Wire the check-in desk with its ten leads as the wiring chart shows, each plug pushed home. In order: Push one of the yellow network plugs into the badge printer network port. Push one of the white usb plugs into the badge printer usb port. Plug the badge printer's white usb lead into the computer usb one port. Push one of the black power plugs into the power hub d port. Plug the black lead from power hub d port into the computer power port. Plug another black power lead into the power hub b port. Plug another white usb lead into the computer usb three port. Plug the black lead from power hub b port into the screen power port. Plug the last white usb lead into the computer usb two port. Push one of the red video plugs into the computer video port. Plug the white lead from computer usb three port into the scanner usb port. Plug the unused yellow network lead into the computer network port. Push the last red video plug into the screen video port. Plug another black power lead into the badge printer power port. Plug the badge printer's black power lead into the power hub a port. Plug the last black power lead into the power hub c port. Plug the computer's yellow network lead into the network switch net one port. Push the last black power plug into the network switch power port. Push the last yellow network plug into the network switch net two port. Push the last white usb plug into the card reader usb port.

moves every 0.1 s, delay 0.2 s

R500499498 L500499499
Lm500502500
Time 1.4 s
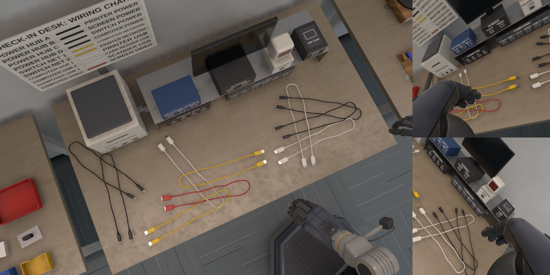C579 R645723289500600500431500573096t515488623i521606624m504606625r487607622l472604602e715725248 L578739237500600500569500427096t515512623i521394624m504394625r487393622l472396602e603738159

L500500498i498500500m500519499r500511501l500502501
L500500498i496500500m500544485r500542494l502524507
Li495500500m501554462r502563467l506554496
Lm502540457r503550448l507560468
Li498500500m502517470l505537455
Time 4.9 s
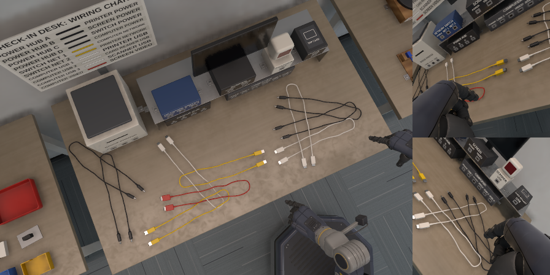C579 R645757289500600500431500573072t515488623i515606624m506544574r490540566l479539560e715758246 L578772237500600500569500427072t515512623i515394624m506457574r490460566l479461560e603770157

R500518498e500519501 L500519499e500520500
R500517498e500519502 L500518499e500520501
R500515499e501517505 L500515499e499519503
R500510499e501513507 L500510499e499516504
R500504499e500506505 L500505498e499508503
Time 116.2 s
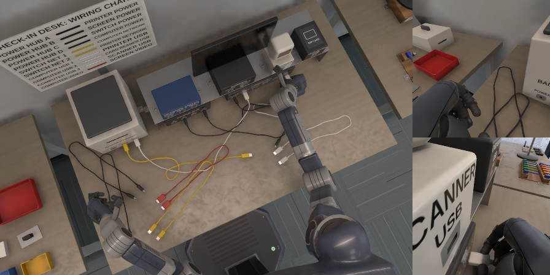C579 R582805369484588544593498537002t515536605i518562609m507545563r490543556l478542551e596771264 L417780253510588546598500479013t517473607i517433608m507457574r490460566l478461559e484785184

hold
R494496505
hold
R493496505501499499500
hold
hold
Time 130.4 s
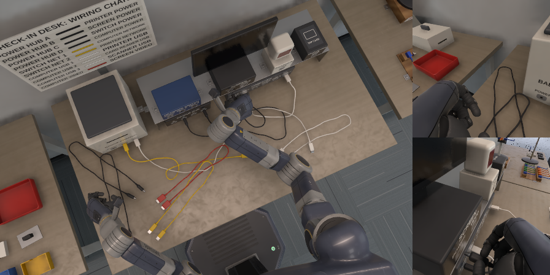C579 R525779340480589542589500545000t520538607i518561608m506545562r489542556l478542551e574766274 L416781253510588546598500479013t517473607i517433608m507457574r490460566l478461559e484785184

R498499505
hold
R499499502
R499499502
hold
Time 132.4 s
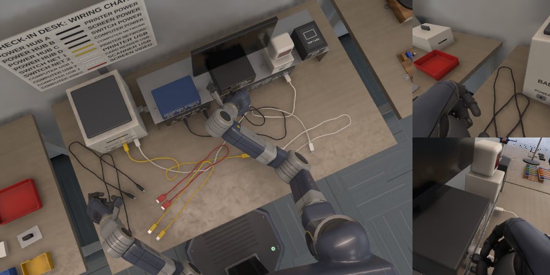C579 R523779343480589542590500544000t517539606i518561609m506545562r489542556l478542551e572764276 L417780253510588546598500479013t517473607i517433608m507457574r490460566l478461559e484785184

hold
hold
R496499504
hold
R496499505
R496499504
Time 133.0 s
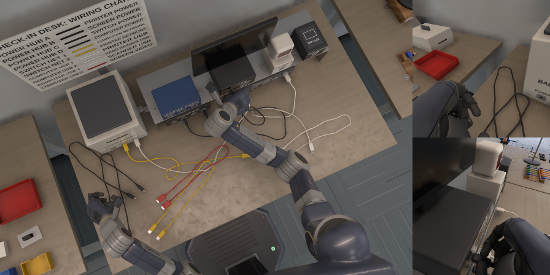C579 R523779343480589542590499544000t517539606i518561608m506545562r489542556l478542551e571764276 L417780253510588546598500479013t517473607i517433608m507457574r490460566l478461559e484785184

R500499501
R503500497t504520486i505478486
R504500497t501507496i502492496
Rt500499500i500501500
Rt499498500i499503500
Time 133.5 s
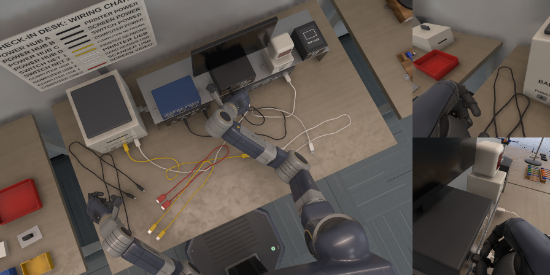C579 R523779343479588542589499545000t517538607i518561609m506545562r489542556l478542551e572765275 L416781253510588546598500479013t517473607i517433608m507457574r490460566l478461559e484785184

Rt499497500i499504500
hold
Ri500499500
R500499499i500499500
R500498499
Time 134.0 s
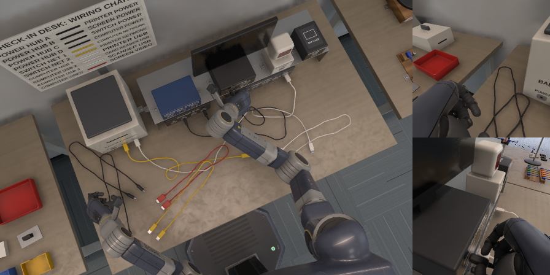C579 R524779343479588542589499545004t517535607i518563609m506545562r489542556l478542551e573765275 L416781253510588546598500479013t517473607i517433608m507457574r490460566l478461559e484785184

R502494497t500498500m500500501r500500501l500500501
R505488492t500493501i500503500m500499505r500500503l501498503
R513483477500497500500t500491500i499505499m500499506r500499503l501497504e513504496
R521482463500492500500m500500506r500498507l500499504e523512488
R527491463499483500500m500500506l500500503e533521473
R529503469499474500500m500500505r500500504l500500503e540527457
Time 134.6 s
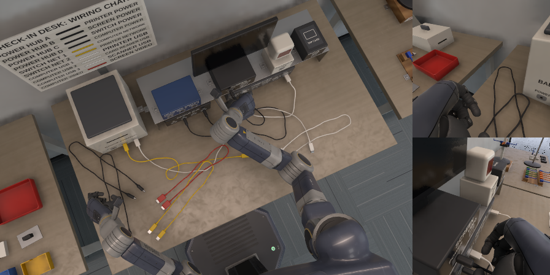C579 R529772333477588541587499550014t517527607i517568608m506544569r490541560l478540555e578768272 L416781253510588546598500479013t517473607i517433608m507457574r490460566l478461559e484785184

R528511477500469500500r500500502e539527443
R526514483500467500500m500500502r500500502l501500502
R524515486499467500500
R523515487500467500500l501500501
R523514489501467500500
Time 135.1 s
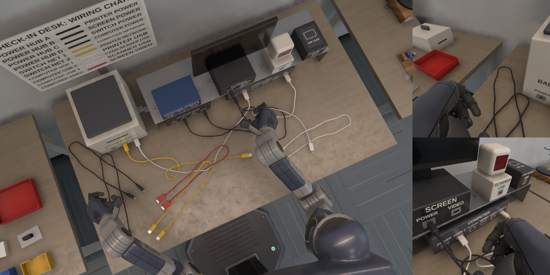C579 R543778321458589520545501589015t517526607i517569608m506544574r490540566l478540559e594781241 L417780253510588546598500479013t517473607i517433608m507457574r490460566l478461559e484785184

R523514490501468500500l500499501
R523514490500467500500
R522514490500467500500
R523515489500467500500e526495509
R523515488500466500500
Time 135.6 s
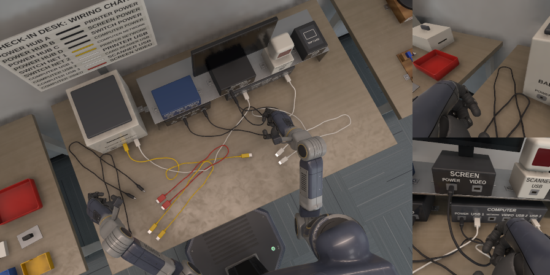C579 R555786314454588492484500599015t517526607i517569608m506544574r490540566l478539560e591784228 L416781253510588546598500479013t517473607i517433608m507457574r490460566l478461559e484785184

R524516487500467500500
R524517486500467500500
R527518485500468500500
R528519485500471500500
R524516487500480500500
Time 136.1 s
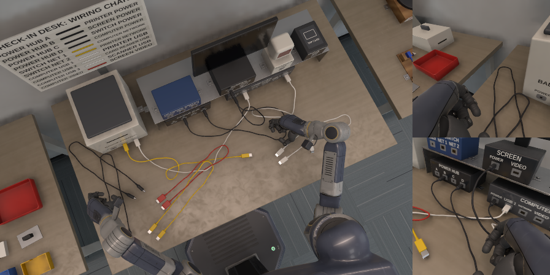C579 R569796306467588467429500570015t517526607i517569608m506544574r490540566l478539560e607778235 L417781253510588546598500479013t517473607i517433608m507457574r490460566l478461559e484785184

R517511490500489500500
R509506494
Re504498499
hold
hold
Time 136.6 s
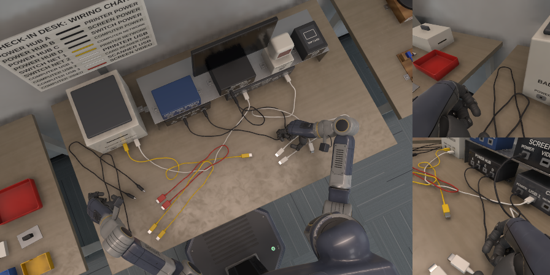C579 R577801302474588461416500555015t517526607i517569608m506544574r490540566l478539560e612776236 L417781253510588546598500479013t517473607i517433608m507457574r490460566l478461559e484785184

R497503492500498500500t500499500
R494507486501496500500
R493513485501497500500
R494516488500497499500
R497513493
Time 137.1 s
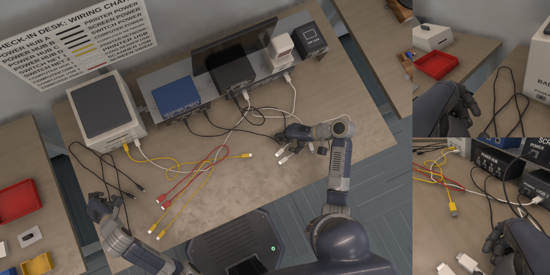C579 R575805297476589460414500551016t517525607i517569608m506544574r490540566l478539560e608778233 L417781253510588546598500479013t517473607i517433608m507457574r490460566l478461559e484785184

R500509497
R502505498
R503502497
R504501497
R504500497
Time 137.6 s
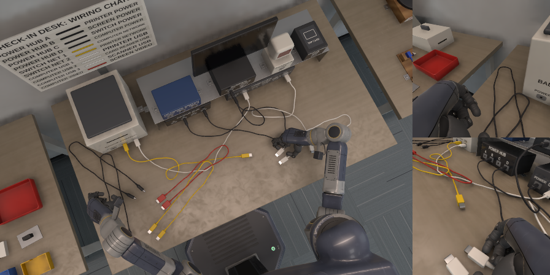C579 R575809295477589459413501550016t517525607i517569608m506544574r490540566l478539560e606779231 L417781253510588546598500479013t517473607i517433608m507457574r490460566l478461559e484785184

R502500498
hold
R500500499t501504500i501496500
Rt501505500i501495500
Ri500495500
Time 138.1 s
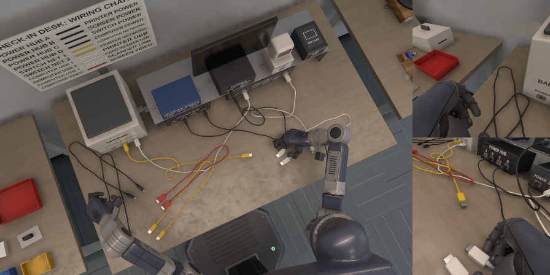C579 R576810295477589459413501550015t517525607i517568608m506544574r490540566l478539560e606779230 L417781253510588546598500479013t517473607i517433608m507457574r490460566l478461559e484785184

Rt500503500i500495500
Ri501495500
Rt500502500i501495500
Rt499500500i500499500
Rt501511495i502489494m500500499r500500499l501501499
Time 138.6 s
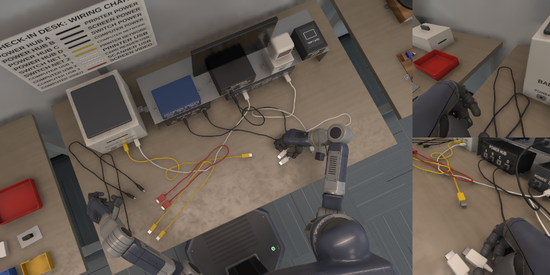C579 R576810295477589459413501550007t518530607i518561608m506544574r490540566l478539560e606779230 L417781253510588546598500479013t517473607i517433608m507457574r490460566l478461559e484785184

Rt502522489i504480487m500500497r500500497l501500497
Rt504528483i506475481l501500497
Rm500500497r500500497l501500497
Rt504528482i506474480m500500497r500500497l501501497
Rt504528481m500500497
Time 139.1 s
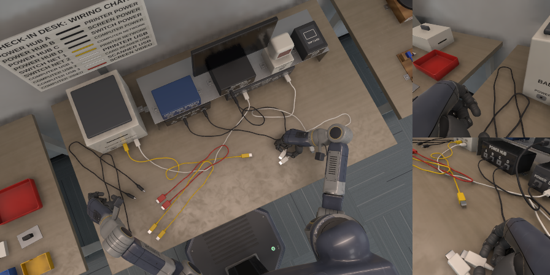C579 R576810295477589459413501550005t518532607i518560608m506544571r490540563l479539556e606779230 L417781253510588546598500479013t517473607i517433608m507457574r490460566l478461559e484785184

Rm500500497r500500497l500500498
Ri506473479m500500497l500500498
R500499499m500500497r500501497l500500498
R500493499
R500485501500502500500i506472478m500500497r500501498l500501499
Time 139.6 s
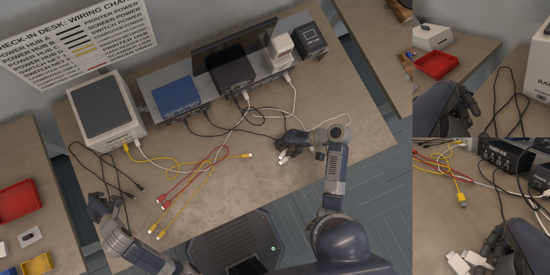C579 R576809295477589459413501550004t517533607i518560609m506544566r490540559l479540553e606779231 L417781253510588546598500479013t517473607i517433608m507457574r490460566l478461559e484785184

R501476509500511501500
R502471518500521501500
R502480525500528500500t504527480m500501499r500501499l500501499
R502492528500532500500e479508495
R502498527500534500500e467511493
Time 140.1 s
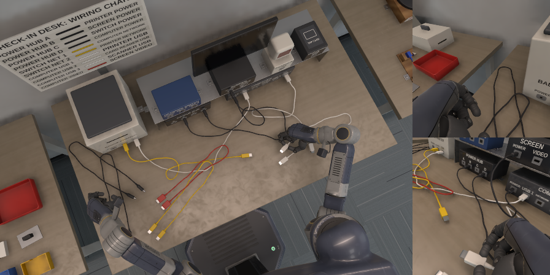C579 R576798303466588467431500572004t517533607i518560609m506544563r490541557l478541552e605780231 L417780253510588546598500479013t517473607i517433608m507457574r490460566l478461559e484785184

R502501526500535500500r500501499
R503501524500536500500
R503501523501536499500
R502501523501535499500
R501501523500535500500
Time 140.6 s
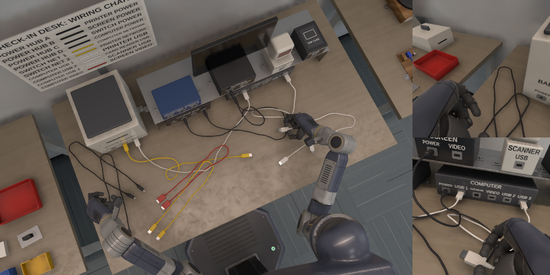C579 R577798318453588495491501600004t517533607i518560609m506545562r490543556l478542551e589784226 L417781253510588546598500479013t517473607i517433608m507457574r490460566l478461559e484785184

R501502523500536500500
R501502523500536499500
R500501524500535499500
R500501526500535499500
R500502528500535499500
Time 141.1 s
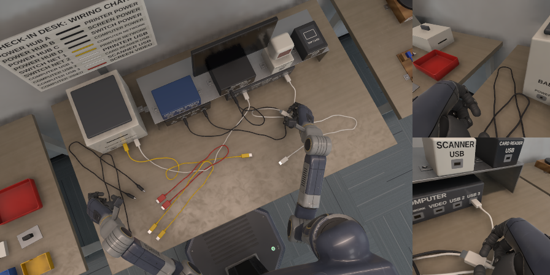C579 R578799333460588525555501583004t517534607i518561609m506545562r490543556l478542551e585784225 L416781253510588546598500479013t517473607i517433608m507457574r490460566l478461559e484785184

R499504531501534499500e527490548
R494508537501528500500e521485556
R491512539501521500500e509482556
R491510529501511500500e501485539
R493507516
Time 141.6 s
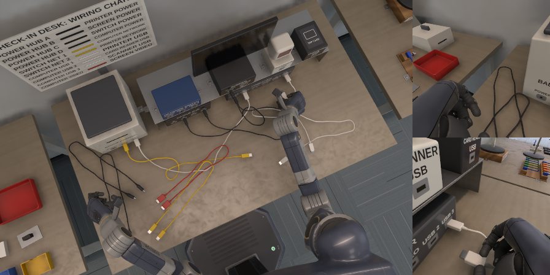C579 R577804353480589542591500542004t517534607i518561609m506545562r490543556l478542551e596778251 L417781253510588546598500479013t517473607i517433608m507457574r490460566l478461559e484785184

R497503506
hold
R500499499
hold
R500500499500501500500
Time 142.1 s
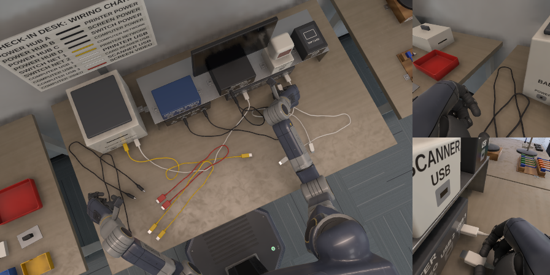C579 R575806357481588543592500539004t517534607i518561609m506545562r490543556l478542551e596776256 L417781253510588546598500479013t517473607i517433608m507457574r490460566l478461559e484784184

hold
R499498500501499499500
R497498503501497498500
R496498506501496498500
R497498507501497499500
R498499505
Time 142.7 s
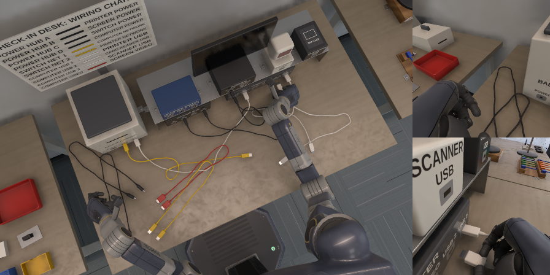C579 R574805358482588544591498541004t517534607i518561609m506545562r490543556l478542551e595775257 L417781253510588546598500479013t517473607i517433608m507457574r490460566l478461559e484784184

R498499504500499500500
R498499504
R498499504
R497499503
hold
